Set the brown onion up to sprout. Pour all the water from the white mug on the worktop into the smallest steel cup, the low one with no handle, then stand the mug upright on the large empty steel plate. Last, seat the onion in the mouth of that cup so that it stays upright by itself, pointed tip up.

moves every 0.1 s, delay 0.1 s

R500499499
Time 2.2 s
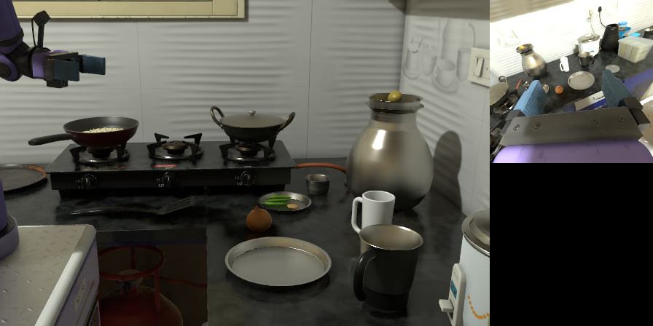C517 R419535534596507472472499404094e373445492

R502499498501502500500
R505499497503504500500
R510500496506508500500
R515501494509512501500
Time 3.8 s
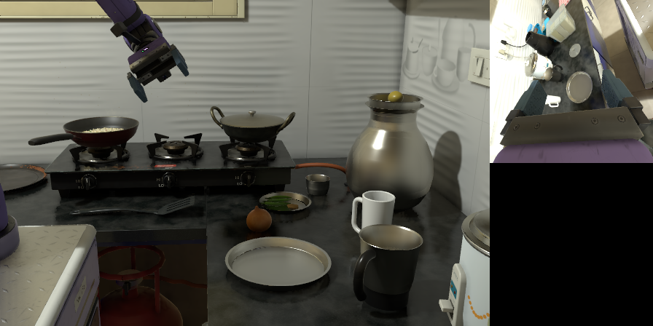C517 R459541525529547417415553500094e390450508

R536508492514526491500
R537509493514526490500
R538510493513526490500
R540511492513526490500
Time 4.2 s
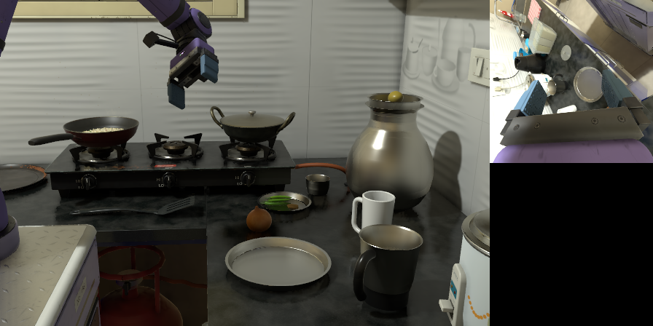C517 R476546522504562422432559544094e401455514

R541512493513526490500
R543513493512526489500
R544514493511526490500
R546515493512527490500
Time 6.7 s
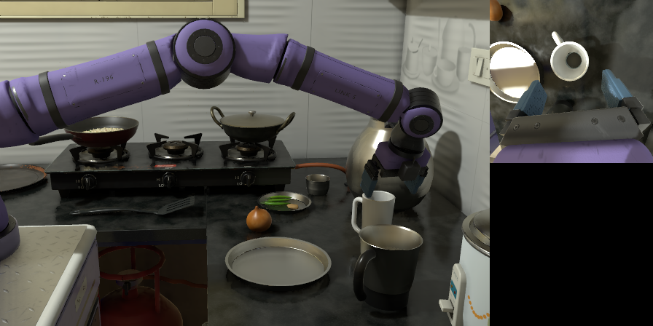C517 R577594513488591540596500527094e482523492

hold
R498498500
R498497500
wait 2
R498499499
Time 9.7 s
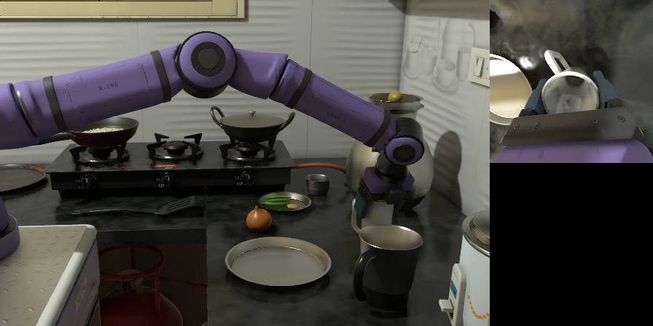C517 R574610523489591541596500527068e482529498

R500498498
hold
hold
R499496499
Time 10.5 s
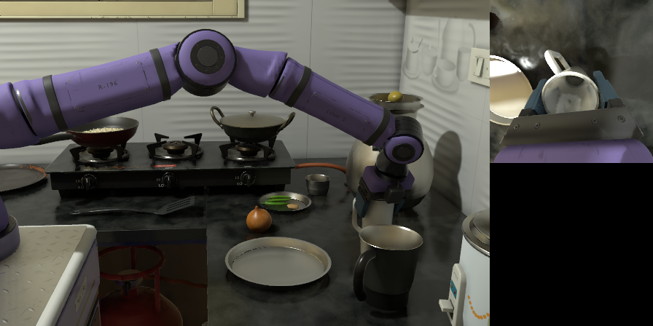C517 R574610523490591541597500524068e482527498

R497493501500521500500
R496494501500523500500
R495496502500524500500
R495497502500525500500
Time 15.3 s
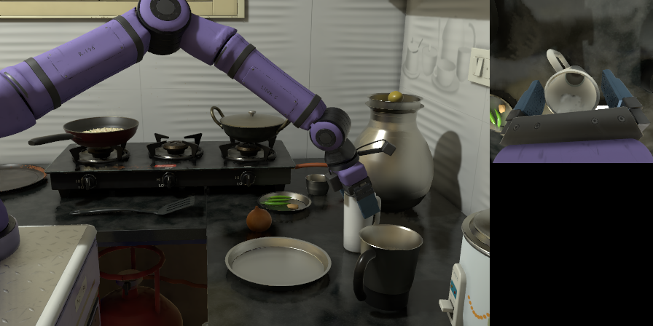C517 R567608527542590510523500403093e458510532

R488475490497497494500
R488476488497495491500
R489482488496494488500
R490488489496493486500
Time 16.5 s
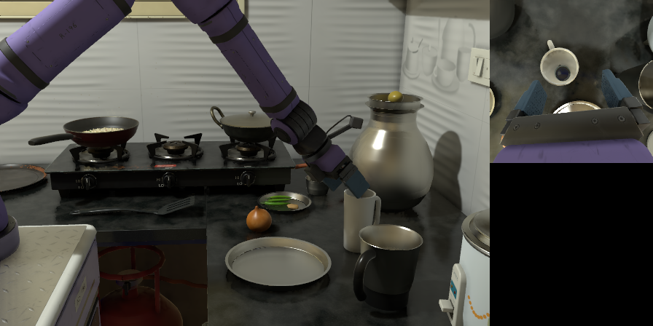C517 R559597519566575509535481408093e462484484

R498498499500498496500e506503480
R498499498500497496500
R499499498500497496500
R498502498500496492500
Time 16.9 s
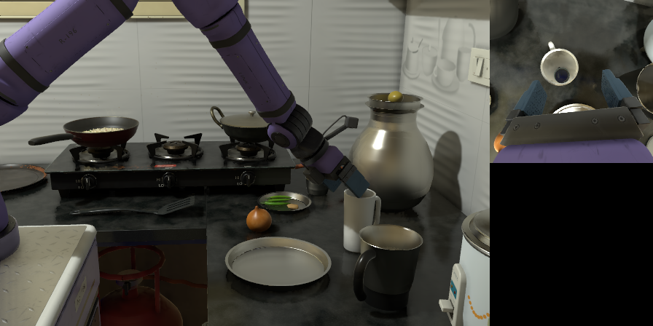C517 R558596519569571511537478410093e463485477

R497507498501493487500
R498508498504491483500
R496510499508490481500
R495510499512490482500
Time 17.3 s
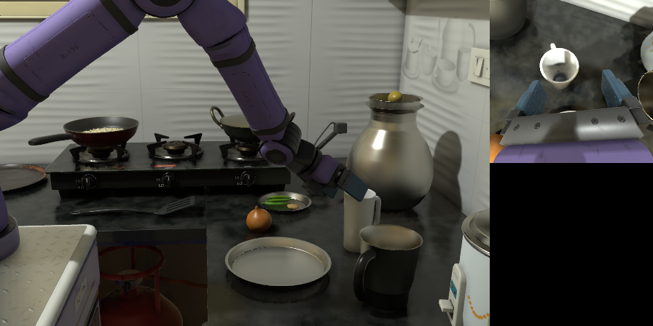C517 R558600519581555521542472413093e472497455

R493509499516491483500
R492506499519493485500
R491503498521493488500
R490501497520493490500
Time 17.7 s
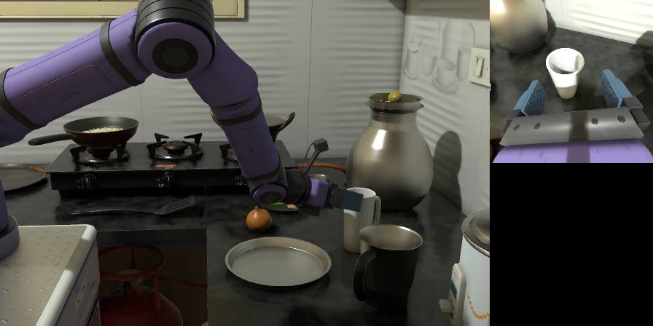C517 R555604519587531539546481413093e477513436

R491500496517495492500
R492499497513496494500
R494499498509497496500
R496499498506498497500
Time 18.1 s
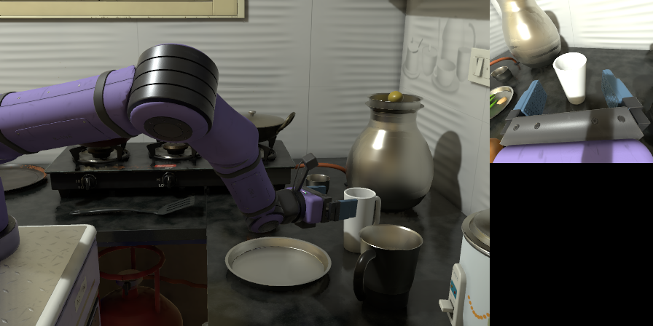C517 R552604518586509551551497414093e477531420

hold
hold
hold
R499499499
R499499499
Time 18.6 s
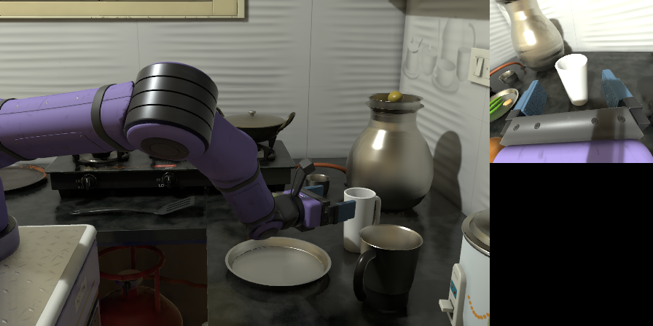C517 R551604517585504553553500415093e477535418

hold
R499499500
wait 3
R502502501
R505505503
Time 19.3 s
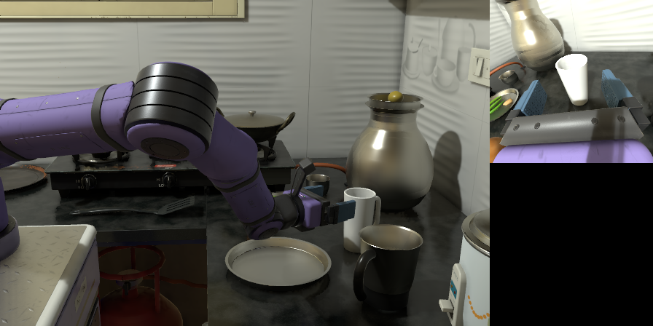C517 R552604518585504553553500415093e477536418

R510509506
R515513509
R519516512
R520515511
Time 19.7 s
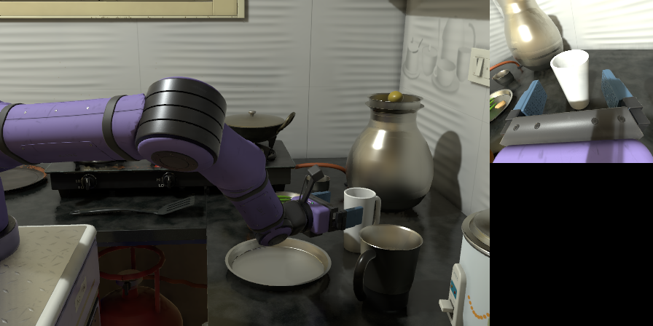C517 R558610522585504553553500415093e481542423

R519512511
R518508510e508510517
R514505509
R511503507
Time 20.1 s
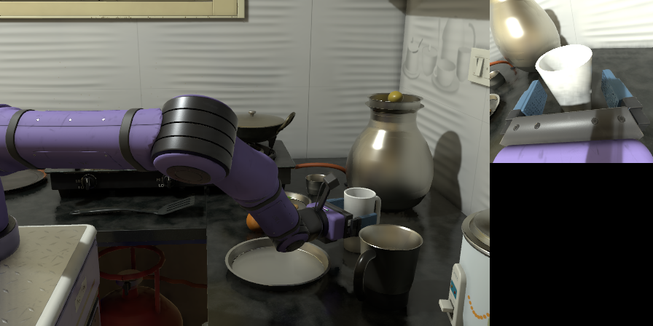C517 R566614526585504553553500415093e483547428

R508501505
R505500502
hold
R499499500
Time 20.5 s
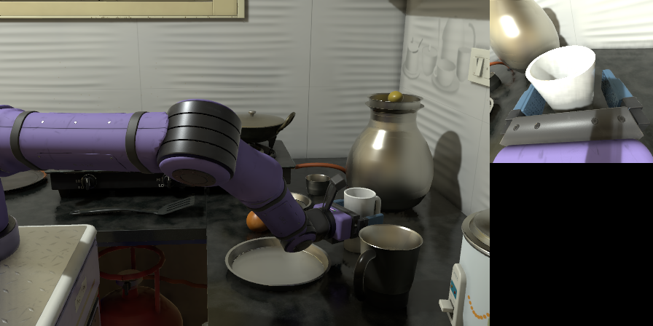C517 R569616528585504553553500415093e485549431

R499498500500501500460
R499498500500501500460
R499499500500500500460
R499499499
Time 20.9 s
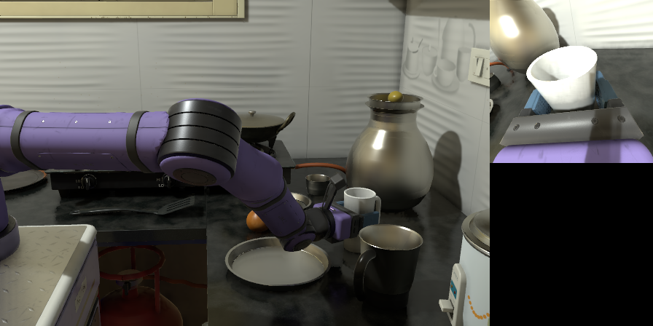C517 R569615529585504552552500415065e485549432

hold
hold
R499496499
R498493499
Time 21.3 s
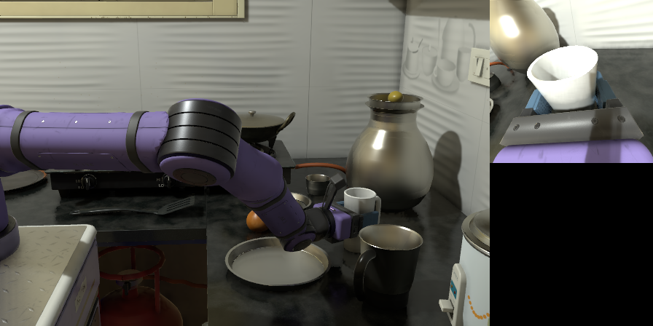C517 R569615529585504552552500415065e485549432

R496488501
R493485505498499501500
R491481511496498501500
R488480518495498501500
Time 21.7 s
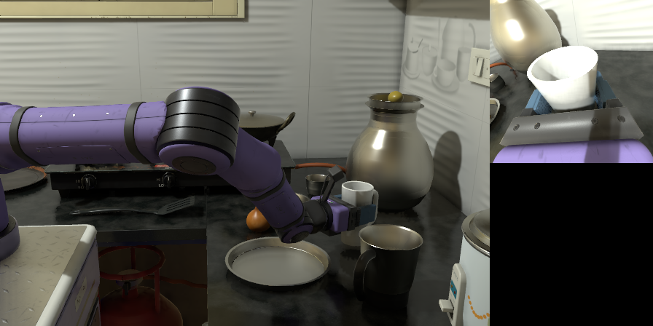C517 R567611530585506553553498415065e484545432

R485480525493497501500
R484481530491497502500
R483483539488496503500
R483489543486495504500
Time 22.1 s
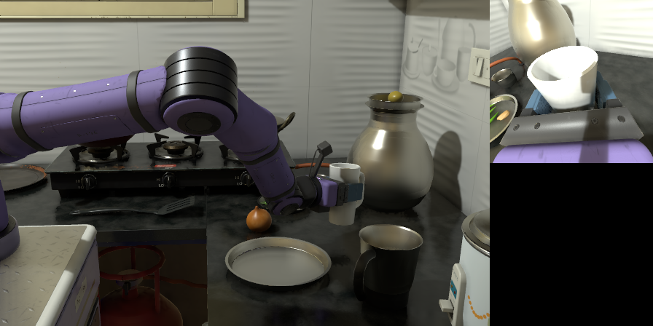C517 R561603542582515555557490418065e484532440

R485494546485494504500e496465553
R488497545484494504500
R490501547483494505500
R493505547482494505500
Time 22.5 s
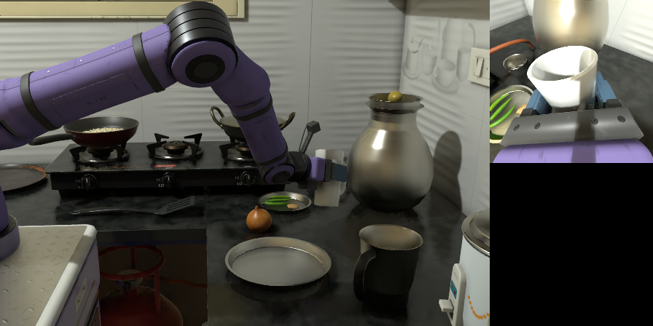C517 R555602563575533557565475428065e483517462

R496507547481493505500
R499507545481493505500
R501507540482494504500
R501506534483495504500
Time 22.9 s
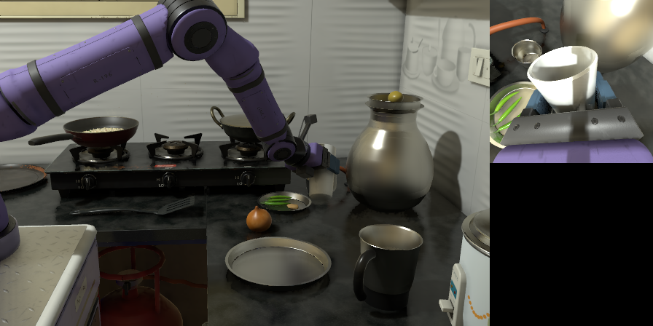C517 R555606584566554552574462445065e477509492

R502506527484496503500
R502505525485497503500
R502504521486498502500
R501502517488498501500
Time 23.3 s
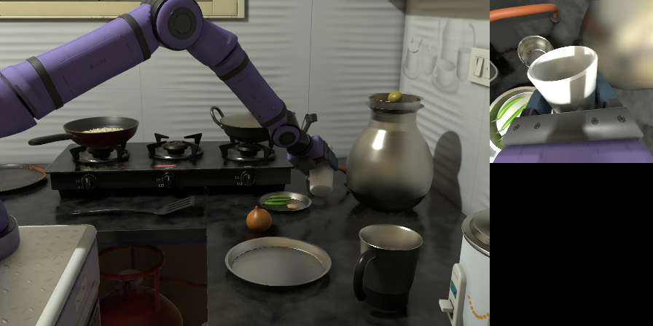C517 R556609596560568542580456459065e463509523

R501502509491499501500
R501501503494500500500
R500500501
hold
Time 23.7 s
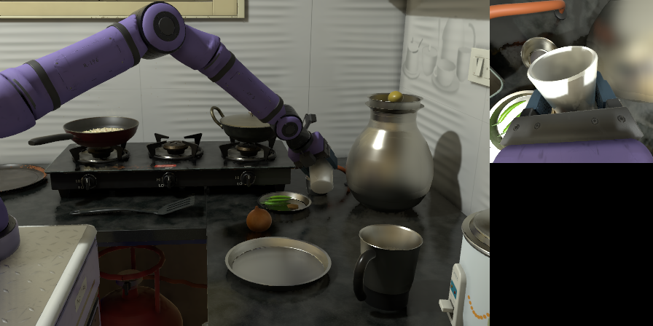C517 R556610601558574534581452465065e452515541

R499499498499500500500
hold
hold
R499498498
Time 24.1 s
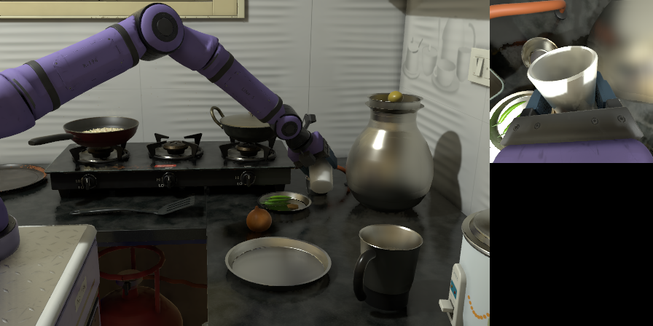C517 R556611601558574534581452466065e451516543

hold
R499498498499500500500
R499499498498500500500
R499501499495500500500
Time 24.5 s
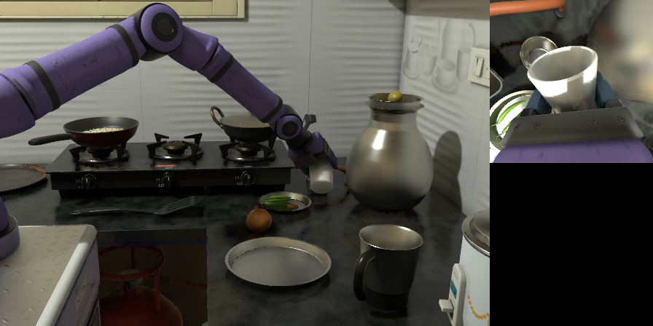C517 R556611601558574533581451466065e451516543

R499503499492500500500
R498503499490500500500
R498504498488500501500
R499503499488500501500
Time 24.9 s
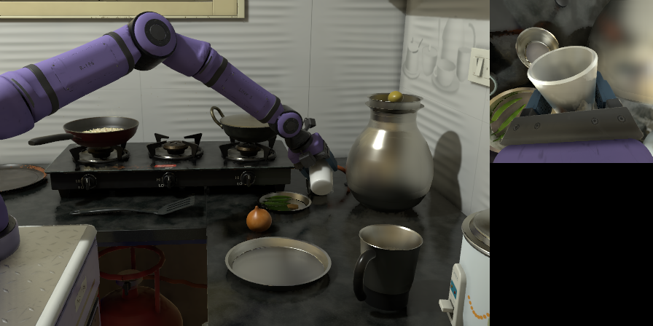C517 R556613601558578523581448473065e446522550

R499503499489500500500
R499501499490500500500
R499499500492500500500
R499497500494500500500
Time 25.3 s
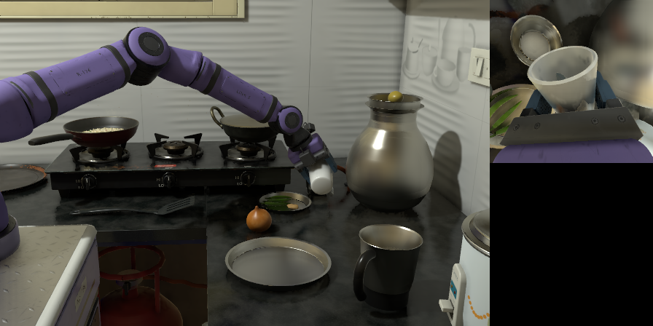C517 R556615601557582510582446481065e442531558

R499496499495500500500
R499496499496500500500
R499496499496500500500
R499495499496500500500
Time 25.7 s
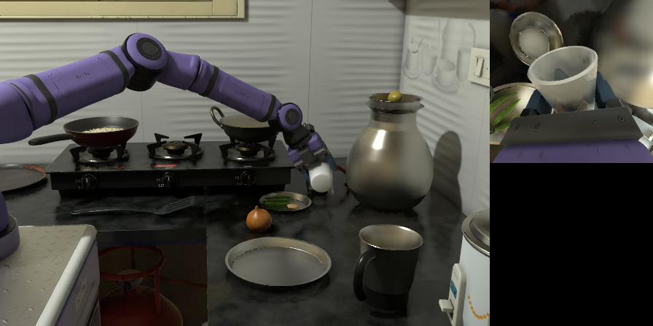C517 R556614601557582505582445485065e440534560

R499496500496500500500
R499496499496500500500
R499496499496500500500
R499496500496500501500
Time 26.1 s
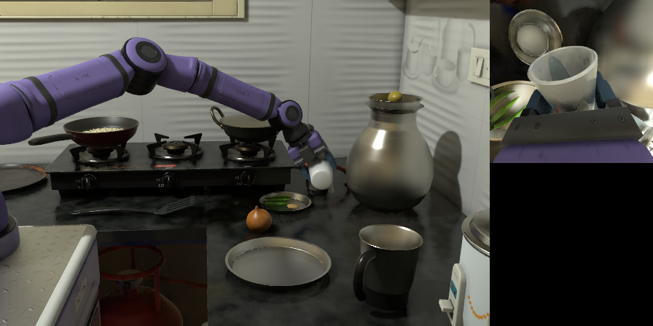C517 R556613601556583499582444489065e440536561

R499496499496500500500
R500495499497500500500
R499496500497500500500
R499497499496501500500
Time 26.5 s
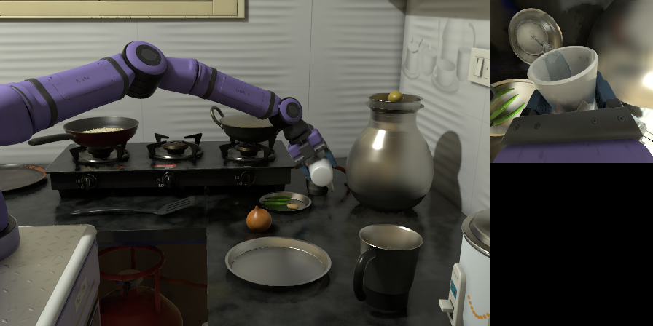C517 R556613602556583495583444492065e440539561

R499496500496500500500
R500495499497500500500
R499496499497500500500
R499497500497500500500
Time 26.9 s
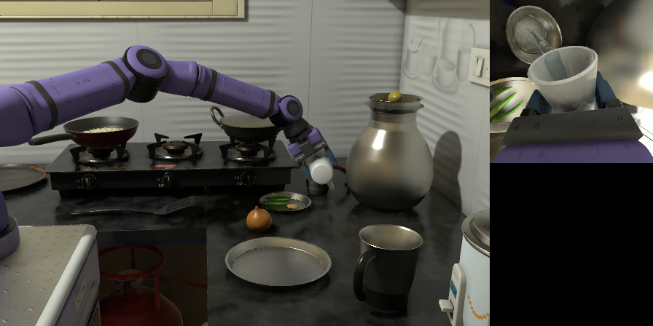C517 R557612602555583490583444494065e440541561

R499497499497500500500
R499496499497500500500
R499495500496500500500
R499496500496500500500
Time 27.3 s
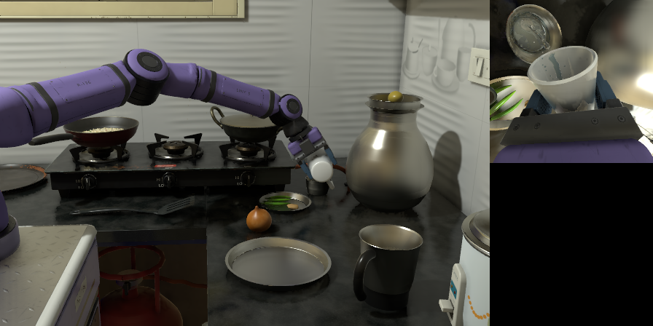C517 R556611602555582486583444497065e440543562

R499497499497500501500
R499496499497500500500
R500496499497500500500
R499496501497500500500
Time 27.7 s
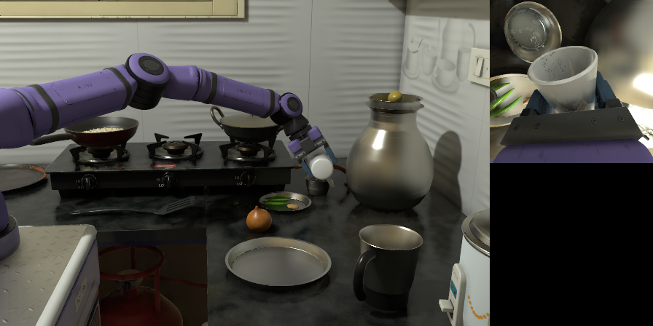C517 R556611602555582482583444500065e441545561

R499496499496500500500
R498496501495500500500
R499496500494500501500
R500496500494500501500
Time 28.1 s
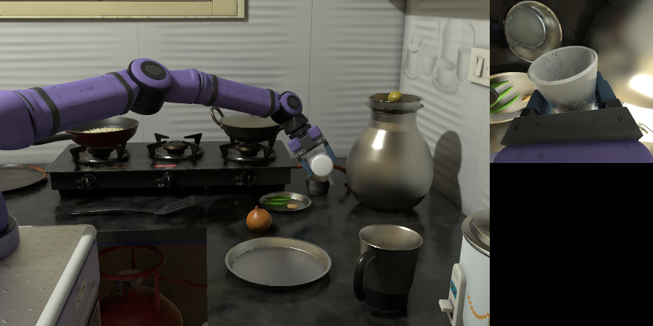C517 R557610603554581475584445505065e443550560

R499496500495500500500
R499496500496500500500
R499496500
R499497499499500500500
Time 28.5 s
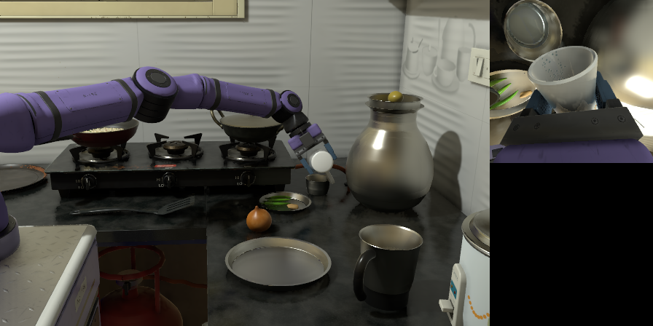C517 R557609603554579471584446508065e446553559

hold
hold
hold
hold
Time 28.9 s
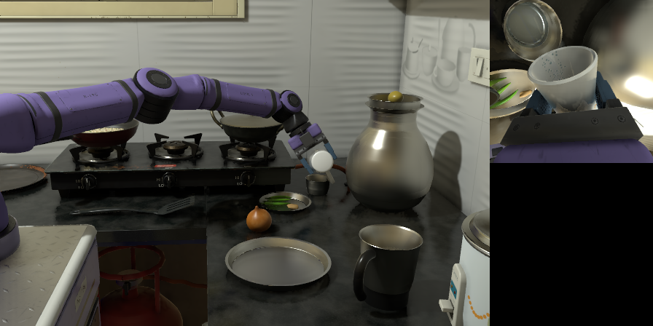C517 R557609603553579470584446508065e446553559

hold
R499497499
R499496498
hold
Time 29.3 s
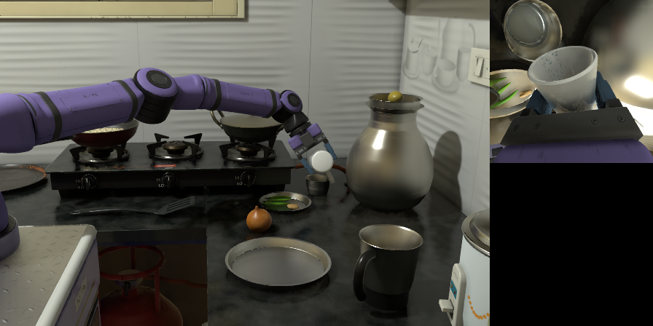C517 R557609603553579470584446508065e446553559

R499497499
hold
hold
hold
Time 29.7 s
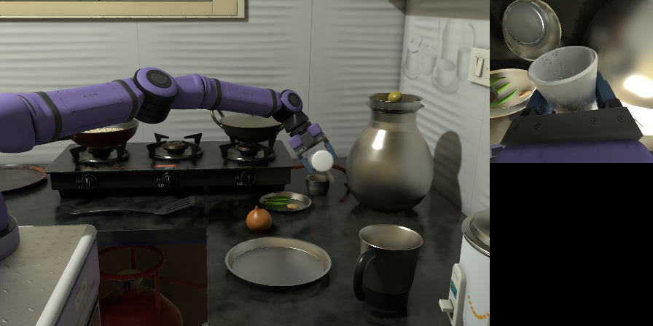C517 R557609603553579470584446508065e446553558

hold
hold
R499498499501500500500
R499499498503500499500
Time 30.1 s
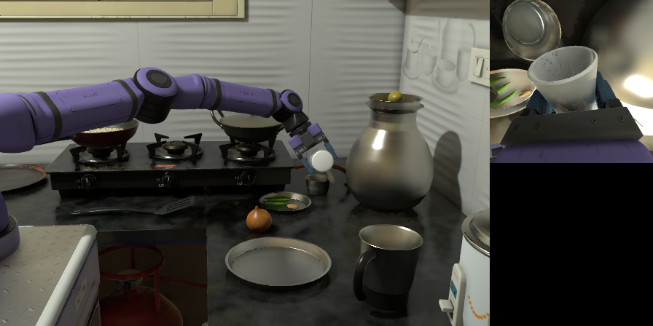C517 R557609603553579471584446508065e446553558

R498499498506500499500
R498499498508500499500
R498499494511500499500
R497499490514501498500
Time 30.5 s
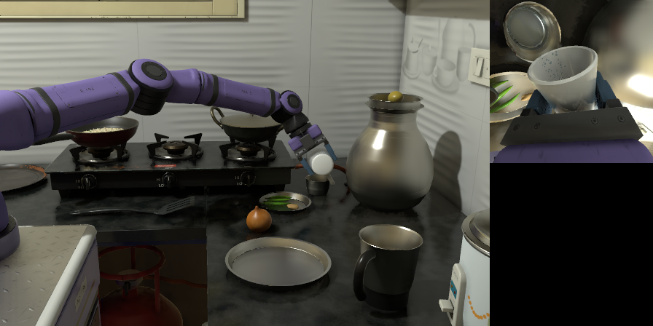C517 R557610603554581479583445502065e443549560

R494496486517502496500
R492495480519503495500
R489493474520505493500
R488492468521506492500
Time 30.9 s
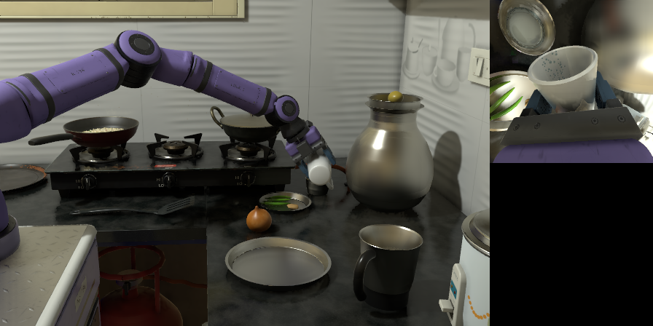C517 R554609594561579501578441480065e434527562

R486490463521506492500
R486489458521507491500
R485489457521508491500
R485490458521508491500e535453433
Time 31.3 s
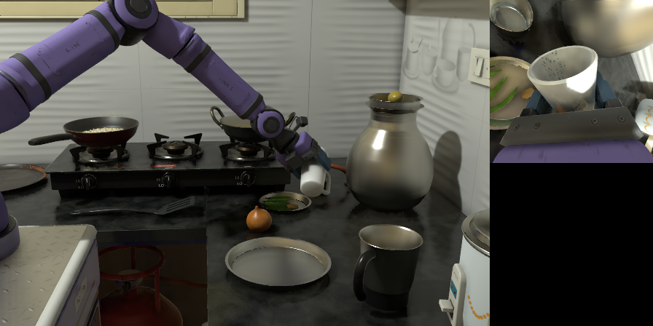C517 R549606579570569516568441457065e437508551

R485489456522508491500e535465432
R484491455522507491500e531476438
R484492453522507491500e526486447
R484494451522507491500
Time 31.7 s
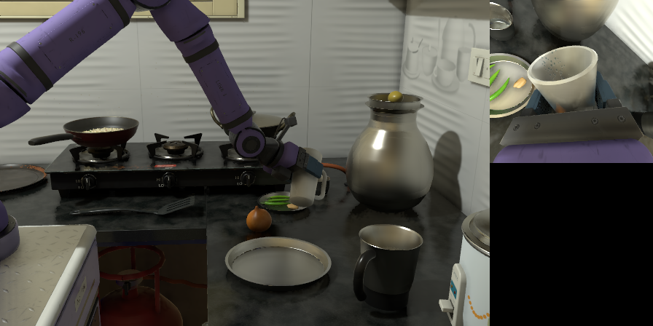C517 R541603557583549527552452429065e453490517

R484496452521507491500
R484497451520507491500
R484499450519507492500e524508457
R484501448518506492500e531514442
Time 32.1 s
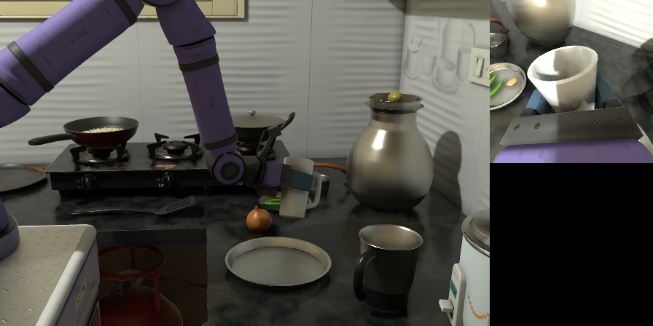C517 R534602539590531530540468414065e459489505

R484502449517506492500e532520432
R484503451516506493500e530526429
R486506455514505494500e526530432
R488510460512504494500e521534437
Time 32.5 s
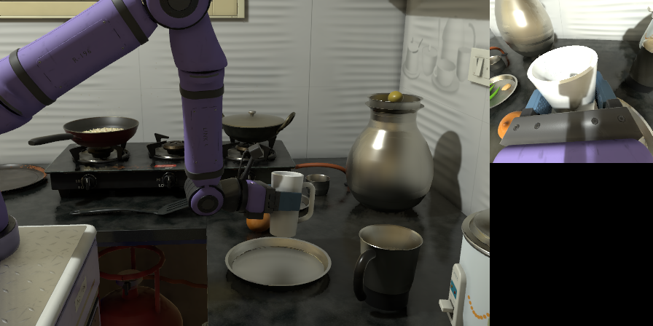C517 R527603518595514527529487405065e472496477

R490512469509503495500e517535448
R492512476507502497500e512532458
R495512484505502498500e509527470
R498511491e507522481
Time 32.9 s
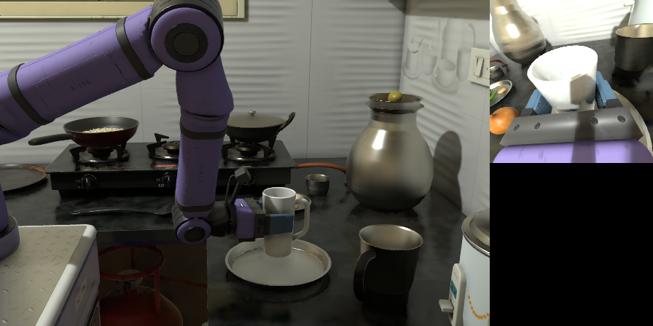C517 R523609506597505524524498403065e479510453

R499508496501500499500e505517487
R499505498e503513489
Re502508493
R499500499
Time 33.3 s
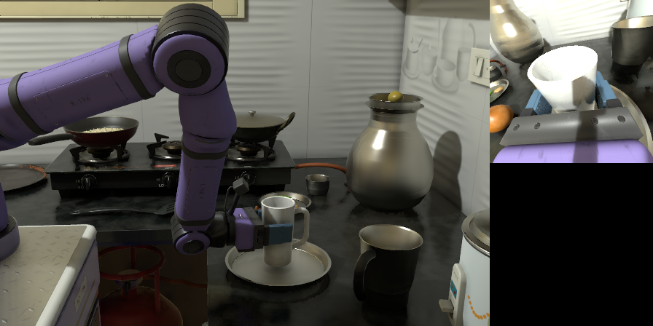C517 R523612504597504524524499403065e481518446

hold
hold
hold
hold
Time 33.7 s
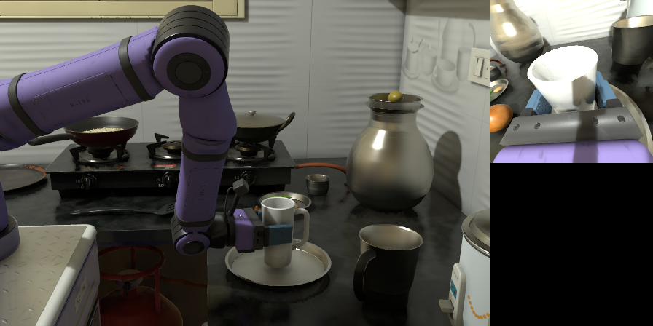C517 R523613504597504524524499403065e481518445

hold
hold
hold
hold
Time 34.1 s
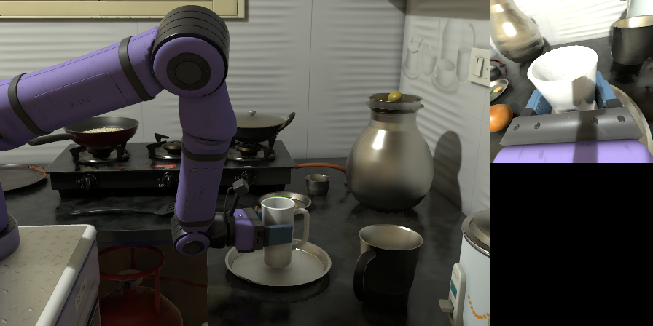C517 R523613504597504524524499403065e481518446

hold
R499499500
hold
hold
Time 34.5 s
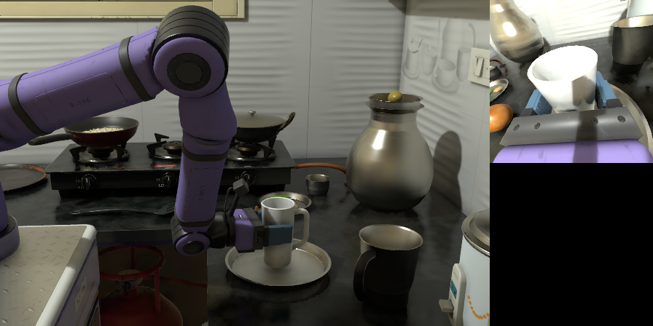C517 R523613504597504524524499403065e481518446

hold
hold
hold
hold
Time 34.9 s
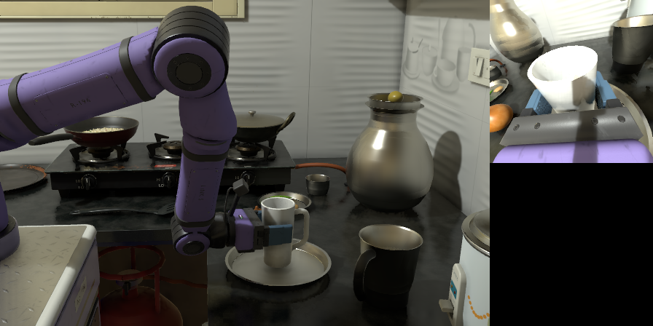C517 R523613504597504524524499403065e481518446

hold
hold
hold
R499501499
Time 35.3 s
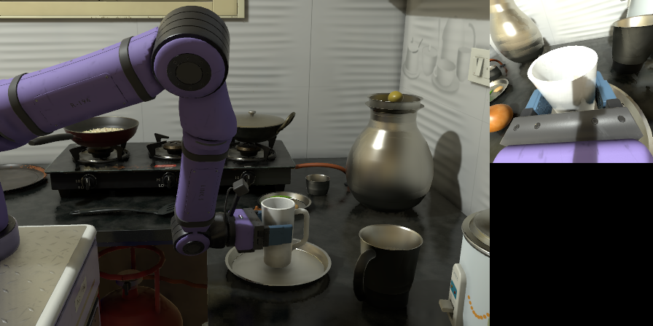C517 R523613504597504524524499403065e481518446

R499503499501500500500
R499504499
R499504499
R499498499
